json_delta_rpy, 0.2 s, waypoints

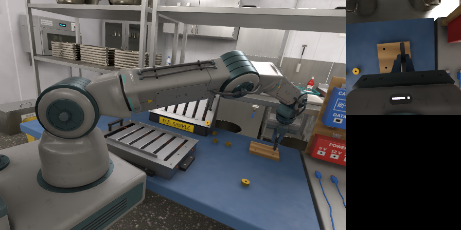R 755 -344 893, 40 8 -91, 19 -98 0, 11. Base. Camera -151 -400 1221, 79 53 -32, 58 -80 11

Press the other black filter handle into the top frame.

{"arm": {"position": {"x": -0.3, "y": -0.4, "z": 42.9}, "rotation": {"roll": 0.1, "pitch": 0.1, "yaw": 0.1}, "grip": 0.00}, "base": {"forward": -0.1, "left": 0.0, "turn_left": 0.0}}
